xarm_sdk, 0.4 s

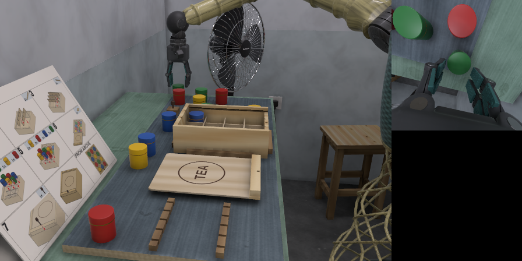R 695 -631 80, 0 0 -100, 95 -31 0, 57. Base. Camera 857 827 469, -14 -91 -38, -99 16 -1
arm.set_servo_cartesian([694.7, -631.0, 80.1, 179.8, -0.1, 71.7])
arm.set_gripper_position(432)
base.move(0.0, 0.0, 0.0)

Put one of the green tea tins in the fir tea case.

arm.set_servo_cartesian([694.8, -630.2, 80.0, 179.9, -0.2, 71.7])
arm.set_gripper_position(43)
